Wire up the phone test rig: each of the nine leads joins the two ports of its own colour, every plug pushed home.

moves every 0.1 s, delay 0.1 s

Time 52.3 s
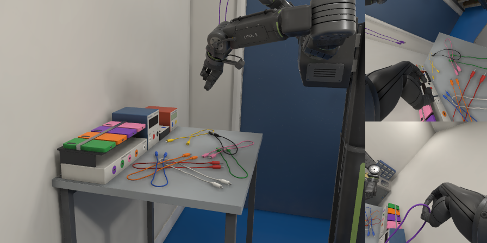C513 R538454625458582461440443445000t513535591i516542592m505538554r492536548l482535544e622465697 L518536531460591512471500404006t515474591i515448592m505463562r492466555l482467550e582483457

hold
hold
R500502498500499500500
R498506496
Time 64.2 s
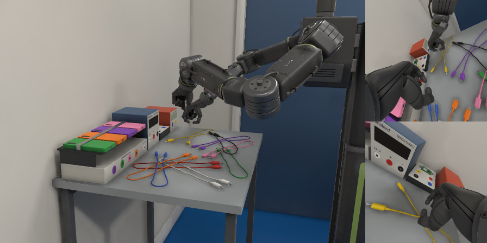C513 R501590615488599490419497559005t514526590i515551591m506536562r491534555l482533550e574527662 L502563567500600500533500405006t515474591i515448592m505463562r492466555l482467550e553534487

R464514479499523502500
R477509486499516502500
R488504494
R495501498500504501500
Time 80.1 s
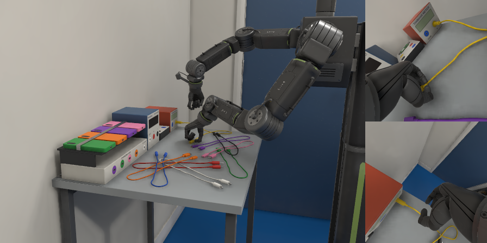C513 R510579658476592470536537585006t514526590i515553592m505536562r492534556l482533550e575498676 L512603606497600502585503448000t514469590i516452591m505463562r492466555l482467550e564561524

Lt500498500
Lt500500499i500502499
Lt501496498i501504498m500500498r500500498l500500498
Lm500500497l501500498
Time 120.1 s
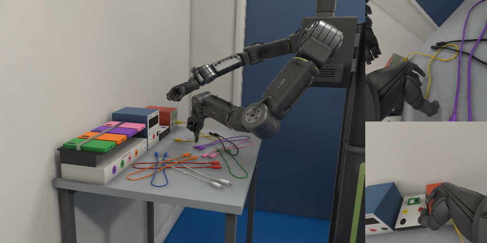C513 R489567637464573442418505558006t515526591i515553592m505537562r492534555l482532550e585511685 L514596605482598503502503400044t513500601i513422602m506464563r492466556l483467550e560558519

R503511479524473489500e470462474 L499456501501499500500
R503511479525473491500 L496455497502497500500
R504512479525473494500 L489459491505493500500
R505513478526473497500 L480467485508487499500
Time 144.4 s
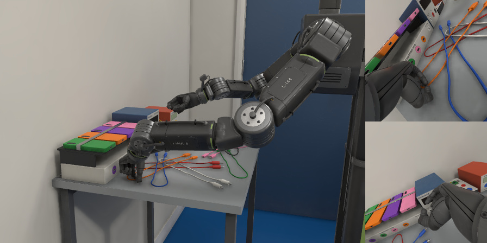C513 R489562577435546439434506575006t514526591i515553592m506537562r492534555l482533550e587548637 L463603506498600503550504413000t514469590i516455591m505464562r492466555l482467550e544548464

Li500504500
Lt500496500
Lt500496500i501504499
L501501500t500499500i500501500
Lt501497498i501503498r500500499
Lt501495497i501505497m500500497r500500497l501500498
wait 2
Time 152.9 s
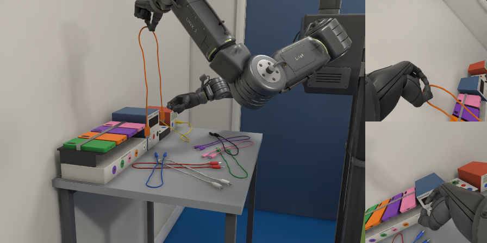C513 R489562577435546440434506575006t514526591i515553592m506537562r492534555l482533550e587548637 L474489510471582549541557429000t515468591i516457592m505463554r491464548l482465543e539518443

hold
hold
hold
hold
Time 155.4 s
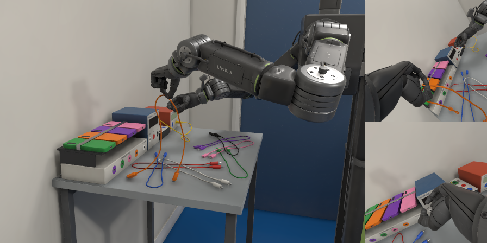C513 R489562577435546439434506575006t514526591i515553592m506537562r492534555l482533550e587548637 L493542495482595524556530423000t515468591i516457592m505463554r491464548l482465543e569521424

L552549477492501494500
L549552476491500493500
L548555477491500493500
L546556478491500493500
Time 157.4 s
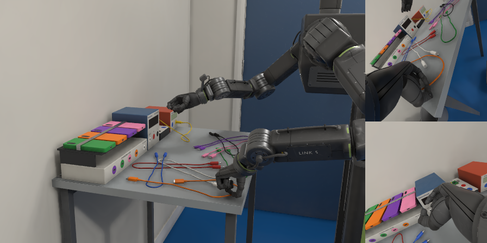C513 R489562577435546439434506575006t514526591i515553592m506537562r492534555l482533550e587548637 L532601476498600503559504419000t515468591i516457592m505463554r491464548l482465543e613540431

L501499500
hold
hold
Lt500501502i499498502m500500502r500501501l500500501
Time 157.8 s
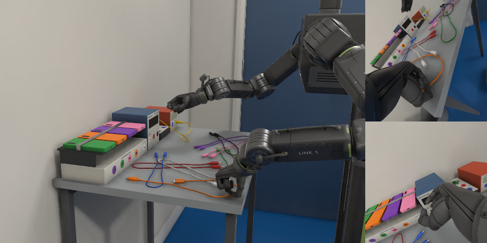C513 R489562577435546439434506575006t514526591i515553592m506537562r492534555l482533550e587548637 L532601475498600503559504419000t515468591i516457592m505463554r491464548l482465543e613539431

Lt499517508i497482508m500500505r500501504l501501503
Lt498529509i496468509m500501507r500503504l501502505
Lt498528507i497469506m500501506r500501505l500500503
Lt499521503i499480502r500500504l500500503
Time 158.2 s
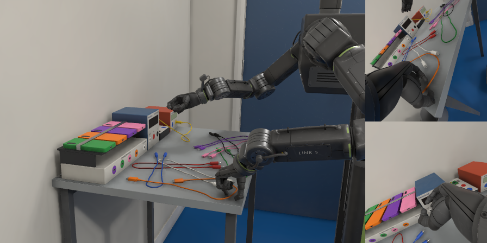C513 R489562577435546439434506575006t514526591i515553592m506537562r492534555l482533550e587548637 L532601476498600503559504419031t513489600i513426601m505464561r492467553l482467548e613539431

Lt498517501i500492500m500500502
L501501499t498516500i500498500r500500502l500501502
Lt498514499
L502500499500500500500t498512499
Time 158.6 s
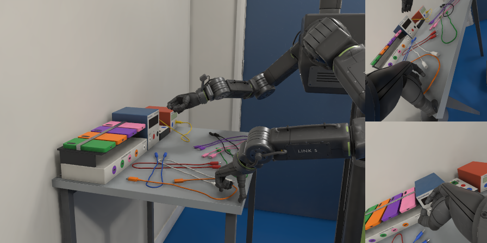C513 R489562577435546439434506575006t514526591i515553592m506537562r492534555l482533550e587548637 L532600476498600503558503419048t511503600i513422601m505464562r492466556l482467550e612539430

hold
L501498500t501503499
L501497501t502495501
L501496501t502492501
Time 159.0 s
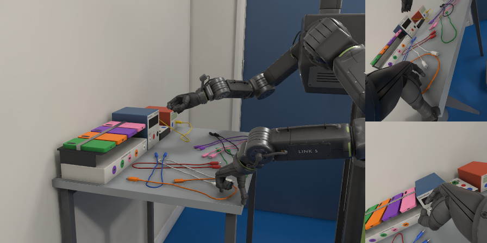C513 R489562577435546439434506575006t514526591i515553592m506537562r492534555l482533550e587548637 L532600475498600503558503419050t512505600i513422601m505464562r492466556l482467550e613539430

hold
L501496500
Lt500498500
L501496500
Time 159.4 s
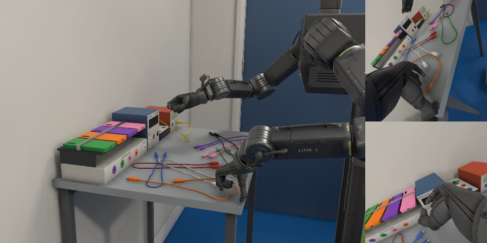C513 R489562577435546440434506575006t514526591i515553592m506537562r492534555l482533550e587548637 L532599475498600503559503419044t513500601i513422601m505464562r492466556l482467550e613539430

L501496501
L500495502
L498493504
L497488506
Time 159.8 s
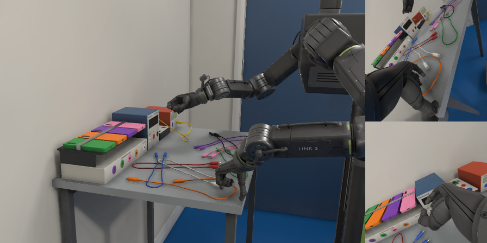C513 R489562577435546440434506575006t514526591i515553592m506537562r492534555l482533550e587548637 L532598476498600503558503419044t512499601i513422601m505464562r492466556l482467550e612538430

L496482507
L497473506
L498464504
L498457503500499500500
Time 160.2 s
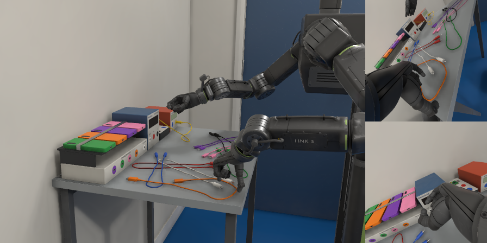C513 R489562577435546439434506575006t514526591i515553592m506537562r492534555l482533550e587548637 L531588478498600503559503419044t512499601i513422601m505464562r492466556l482467550e611537428

L496454502500497500500
L486458503500492499500
L474465505500486499500
L457476507500478499500
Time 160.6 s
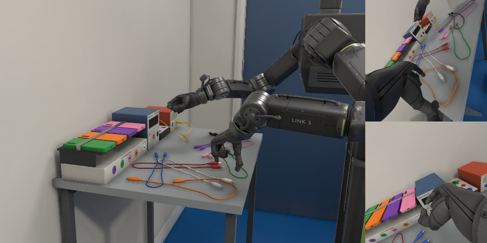C513 R489562577435546440434506575006t514526591i515553592m506537562r492534555l482533550e587548637 L525575479499600502567503426044t512499601i513422601m505464562r492466556l482467550e607534426

L444485508499471500500
L436492509499466500500
L432497509499464500500
L430501510499463500500e435521523
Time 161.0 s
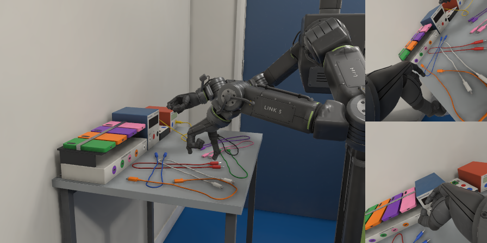C513 R489562577435547440434506575006t514526591i515553592m506537562r492534555l482533550e587548637 L503573482500600501590500456044t512499601i513422601m505464562r492466556l482467550e588537427

L431504510499464500500e435522531
L437506511499467500500e440516532
L445506511499472500500e447507528
L459505509500479501500e460502522
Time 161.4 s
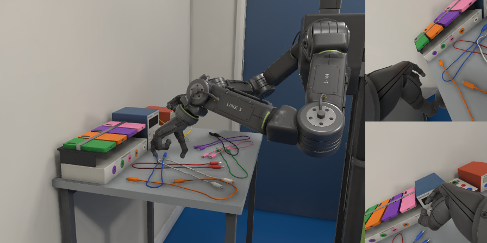C513 R489562577435547440434506575006t514526591i515553592m506537562r492534555l482533550e587548637 L483575485501600500600499491044t512499601i513422601m505464562r492466556l482467550e567543437

L473503506500485501500e473500516
L486502504e485500509
hold
hold
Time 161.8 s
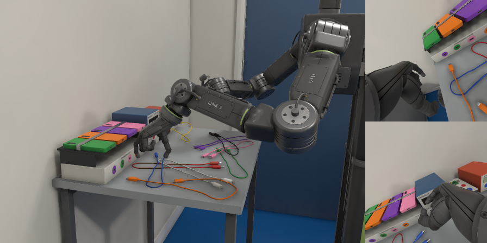C513 R489562577435546440434506575006t514526591i515553592m506537562r492534555l482533550e587548637 L477576486501600500600499501044t512499601i513422601m505464562r492466556l482467550e561543441

hold
hold
L501487501e494488494
L501476501e490478489
L501476500e490478489
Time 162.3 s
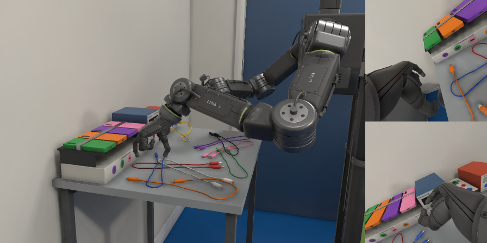C513 R489562577435546440434506575006t514526591i515553592m506537562r492534555l482533550e587548637 L477573486500600500600500501044t512499601i513422601m505464562r492466556l482467550e559539439

hold
hold
hold
hold
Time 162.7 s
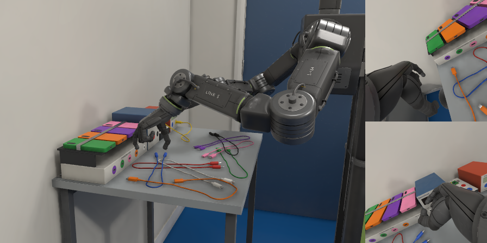C513 R489562577435546439434506575006t514526591i515553592m506537562r492534555l482533550e587548637 L477570486500600500600500501044t512499601i513422601m505464562r492466556l482467550e558536437

B500501500
B500508500
B500521500
B500535500
B500545501
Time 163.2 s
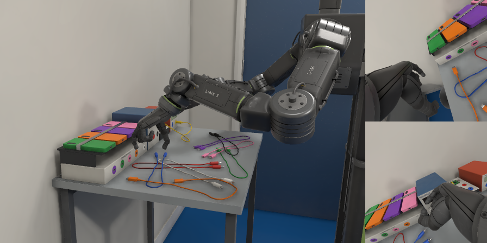C513 R487562571435546439434506575006t514526591i515553592m506537562r492534555l482533550e585548629 L475569480500600500600500501044t512499601i513422601m505464562r492466556l482467550e555536429

B500549501
B500545500
B500536500
B500522500
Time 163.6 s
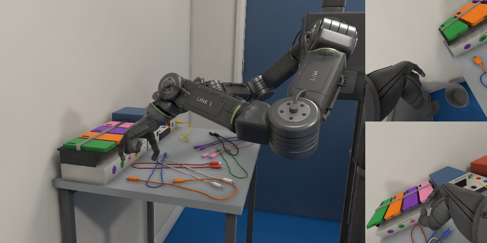C513 R481562549435547440434505575006t514526591i515553592m506537562r492534555l482533550e579548611 L469570458501600501600499501044t512499601i513422601m505464562r492466556l482467550e550536411

hold
hold
hold
hold
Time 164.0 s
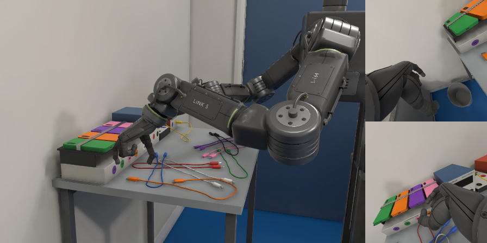C513 R481562549435546439434506575006t514526591i515553592m506537562r492534555l482533550e579548609 L469569458500600500600500501044t512499601i513422601m505464562r492466556l482467550e549536409

hold
hold
hold
hold
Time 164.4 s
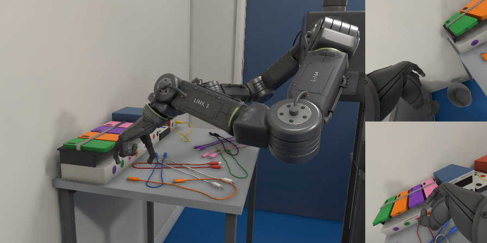C513 R480562548435547439434506575006t514526591i515553592m506537562r492534555l482533550e579548609 L469570457500600500600500501044t512499601i513422601m505464562r492466556l482467550e550536409

R502501502502499499500 Lt500500499i500501499
R501503502505497496500 Lt500495493i500507492
R501507503511494492500 Lt501488490i501512490
R501510505516491489500 Lt501488492i501511492
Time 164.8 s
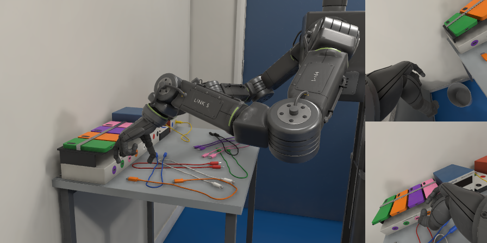C513 R481563549438550440433505574006t514526591i515553592m506537562r492534555l482533550e578546610 L469569458500600500600500501038t513496597i513427597m505464562r492466556l482467550e550536409

R501513506521489485500 Lt501490495i501510496
R501515507524488483500 Lt501490498i501510499
R501517507525487482500e475471503 Lt501489499i501512500
R501518506526486481500 Li501505500
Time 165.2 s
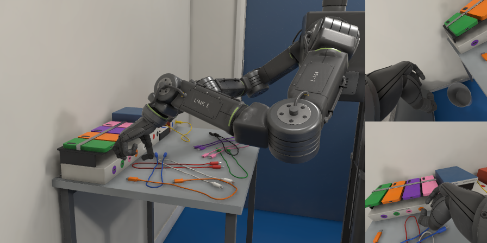C513 R481570551458576450423500564006t514526591i515553592m506537562r492534555l482533550e571538612 L469570458500600500600500501015t514481590i514442591m505464562r492466556l482467550e550536409

R501518506526486481500 Li501505500
R501517506527486482500 Li500501500
R501517506527486484500 Lt499505500i500505499m500500499r500500499l501500499
R501518505528486486500 Lt500503500i500501500m500499500r500500499l501500500
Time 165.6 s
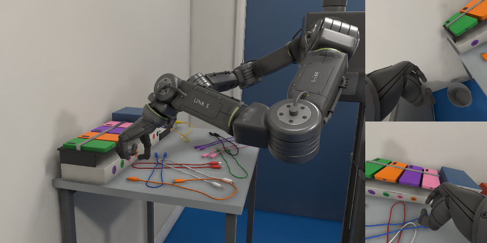C513 R482576553480593468415499552006t514526591i515553592m506537562r492534555l482533550e563531609 L469570458500600500600500501008t514476590i515446591m505464562r492466556l482467550e550536409

R501519505529487488500e478486480 Lt500499500m500499500r500500499
R502520504530487490500e478488477 Li500501499m500500499
R503520504531487491500e479488476 Lt500499500i500500501m500501500r500500501
R503520503531486492500e478485474 Lt500499500i500501500
